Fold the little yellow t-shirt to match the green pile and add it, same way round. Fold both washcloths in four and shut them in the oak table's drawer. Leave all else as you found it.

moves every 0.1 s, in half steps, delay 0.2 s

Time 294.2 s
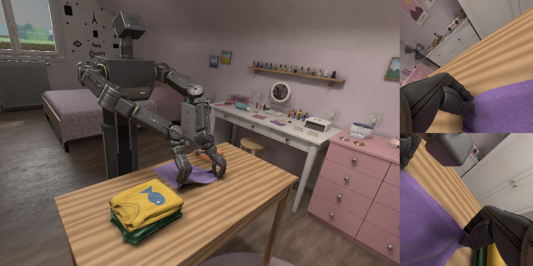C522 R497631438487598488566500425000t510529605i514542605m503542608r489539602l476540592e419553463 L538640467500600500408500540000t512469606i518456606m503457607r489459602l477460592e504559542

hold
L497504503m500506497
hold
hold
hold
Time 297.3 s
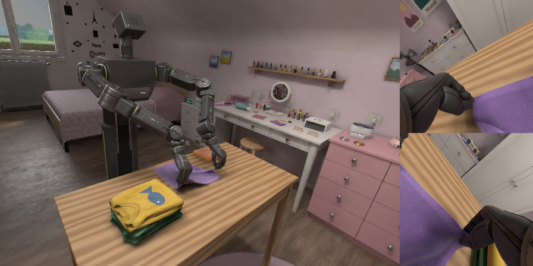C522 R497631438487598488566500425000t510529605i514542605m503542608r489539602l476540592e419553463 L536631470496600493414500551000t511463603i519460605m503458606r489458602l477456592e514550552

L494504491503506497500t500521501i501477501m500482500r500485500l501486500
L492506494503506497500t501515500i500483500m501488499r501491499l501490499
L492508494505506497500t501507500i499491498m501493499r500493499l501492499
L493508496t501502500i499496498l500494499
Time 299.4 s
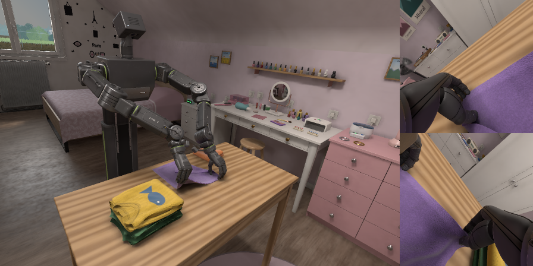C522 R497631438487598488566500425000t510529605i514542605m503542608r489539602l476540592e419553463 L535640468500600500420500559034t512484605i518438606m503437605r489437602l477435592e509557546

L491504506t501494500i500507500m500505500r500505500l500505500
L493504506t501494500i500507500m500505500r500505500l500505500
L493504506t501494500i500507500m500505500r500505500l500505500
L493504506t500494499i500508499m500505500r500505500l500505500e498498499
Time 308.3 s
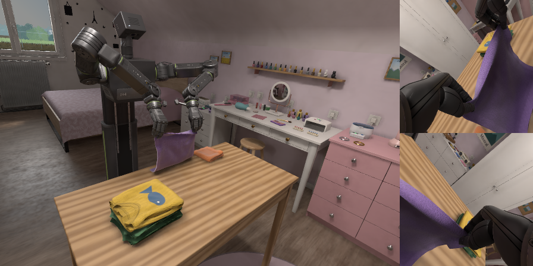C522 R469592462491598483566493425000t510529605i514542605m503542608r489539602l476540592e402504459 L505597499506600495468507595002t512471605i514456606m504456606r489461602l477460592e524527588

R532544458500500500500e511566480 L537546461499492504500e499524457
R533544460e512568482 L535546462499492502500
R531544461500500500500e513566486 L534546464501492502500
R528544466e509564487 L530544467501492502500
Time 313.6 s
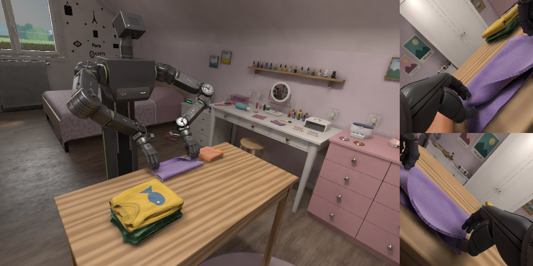C522 R460637473518597481567474431028t513519604i517560606m503560606r488559603l476559593e396557450 L503637504516595474451531581027t512481604i517441606m503440606r489441603l476440592e520564589

R493498506508498508500 L489500511518500512500
R492498508508500508500 L487500514518500512500e507478488
R490498509508500508500 L485498514518500512500
R488498509508500508500 L486500516517500510500
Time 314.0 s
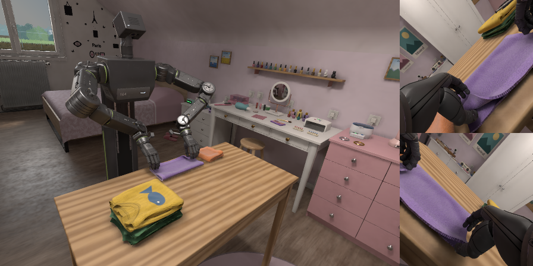C522 R459637474514598486569480430034t513516604i517563606m504563605r489563602l477565592e395556450 L502637506510598483449520584035t513485604i518437605m503437605r490437602l477436591e521561588

R488498509506500507500 L484500517515500508500
R489498511505500505500 L484500517512500505500
R487498512505500505500 L482500519507500504500
R487498514 L481500522507500504500
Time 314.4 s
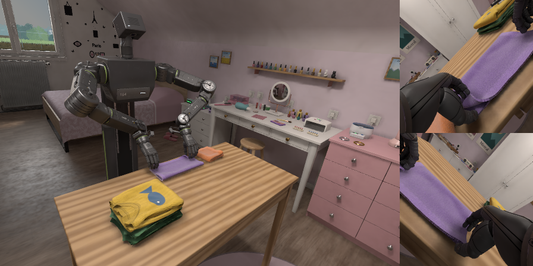C522 R458637475510599490569485429034t513516604i518563606m504562605r489563602l477565592e395555449 L500638508505599491448510585035t513485604i517437605m503437605r490437602l477436591e522558587

R485498514503500505500 L480500524
R485500514503500505500e501492498 L480500524505500503500
R483500515505500505500 L480500524505500503500
R483498515 L480498524505500503500
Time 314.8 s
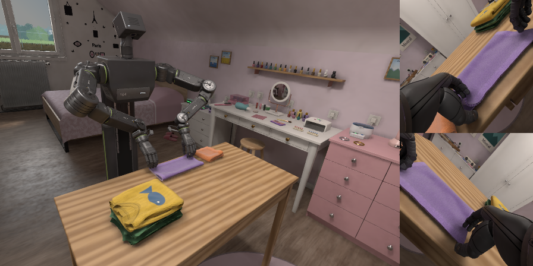C522 R456636477508599492570489429034t513516604i518563606m504562605r489563602l477565592e394555449 L497638512503600495448506585035t513485604i517437605m503437605r490437602l477436591e522558587

R483498515505500503500 L480500524505500503500
R481498513503500503500 L480498524505500503500
R480498512503500503500 L479498522505502503500
R480494510503500503500 L480496520505504503500
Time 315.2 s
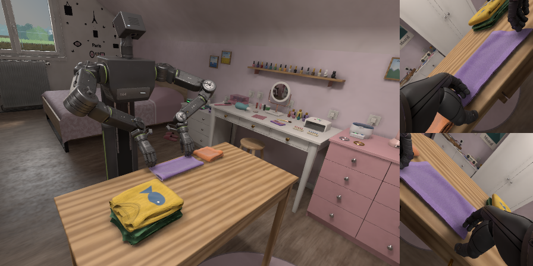C522 R454636480506600494570492429034t513516604i518563606m504562605r489563602l477565592e394554449 L494638516502600497448503585035t513485604i517437605m503437605r490437602l477436591e522558589

R477488506 L482488519502506501500e504486507
R476480502 L484478517502510499500
R473472499 L487470514500514500500
R474468495 L490466509500518500500
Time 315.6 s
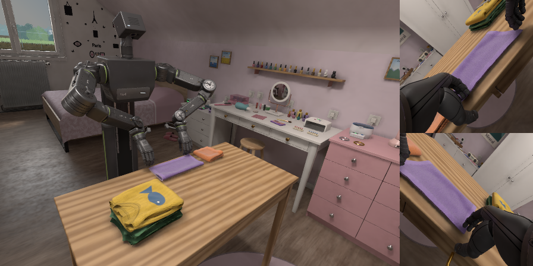C522 R451635481504600496570494429034t513516604i518563606m504562605r489563602l477565592e393554448 L491637519500600500450500586035t513485604i517437605m503437605r490437602l477436591e522558590

R473466491e474470486 L493462504498524501500
R471464485e469464486 L497460497498528499500
R468460475498500499500 L498456492496532499500
R466458468 L500454485496532499500
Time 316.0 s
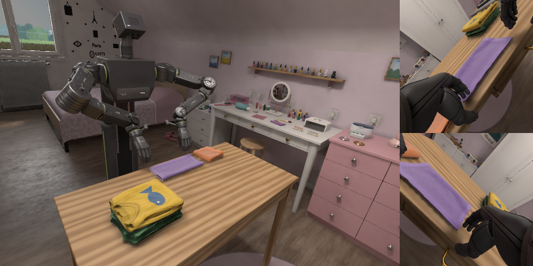C522 R447631480504600496570494429034t513516604i518563606m504562605r489563602l477565592e389551447 L490632520500600499459501591035t513485604i517437605m503437605r490437602l477436591e523554593

R463456462 L501450481496534499500
R464456460 L502448477498532499500
R473466470 L501460481498524499500
hold
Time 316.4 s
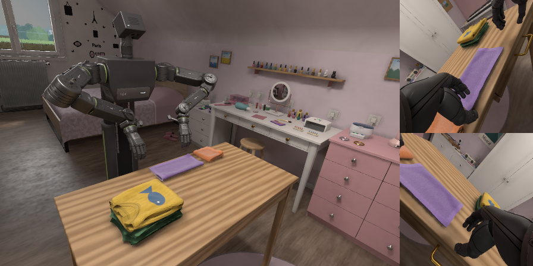C522 R441624475505600495570493429034t513516604i518563606m504562605r489563602l477565592e381545444 L490625518501600497476503597035t513485604i517437605m503437605r490437602l477436591e524548596

hold
R498496499
hold
hold
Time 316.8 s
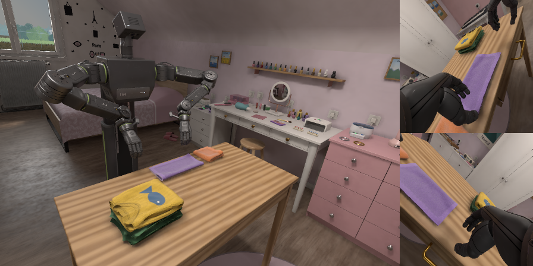C522 R439621472505600495570493429034t513516604i518563606m504562605r489563602l477565592e375542443 L490621516501600496484504599035t513485604i517437605m503437605r490437602l477436591e524544596

R508498506499494498500t500497500i500503500m500503500r500503500l500503500e513496503 L502496506500498500500
R520498511500488500500e524494504 L506496509
R532496518500482500500e535490505 L512494513498496499500
R537496523501480502500t500499500 L514494515498494499500
R542494526500476500500 L515492517498494499500
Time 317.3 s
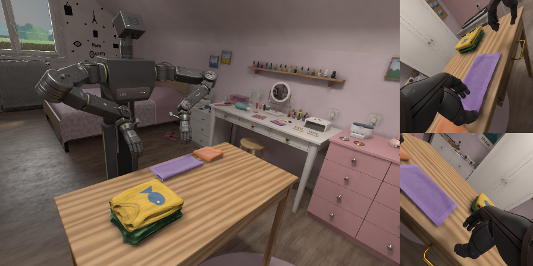C522 R440621472505600495571493430038t513514604i518565606m504564605r489565602l477567592e376541443 L491621516501600496483504599035t513485604i517437605m503437605r490437602l477436591e524544597

R547494527500474500500 L517490518498492499500
R551494528500472500500 L520490520498492499500
R553496529501470502500 L520490520496492499500
R556496532501468502500e536506509 L522490521496492499500
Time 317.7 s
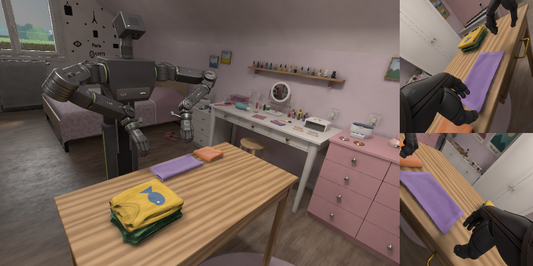C522 R447620476505600496579494440040t513513604i518566606m504565605r489566602l477568592e381539444 L494620518501600495480505598035t513485604i517437605m503437605r490437602l477436591e524543601

R559496534502466501500 L525490522496492499500e490500540
R559496534502466499500 L527490524498492499500e489502542
R561498533502464499500 L528492526498490499500
R563498533500462500500 L530490525498490499500
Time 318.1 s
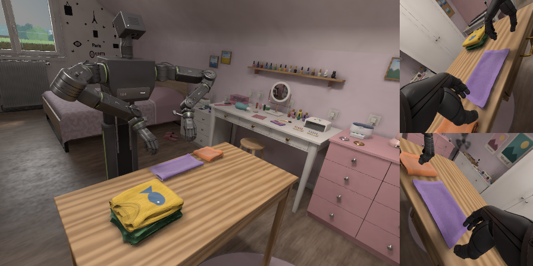C522 R456620481504600497589495454040t513513604i518566606m504565605r489566602l477568592e387539445 L497618521502600493476507597035t513485604i517437605m503437605r490437602l477436591e522543607

R565498532501460502500 L530490527496490499500
R565496532501460502500 L532490527496490499500
R566498530501458502500e556478524 L534490528496488499500
R566500530501458502500e559472528 L536490527495486497500
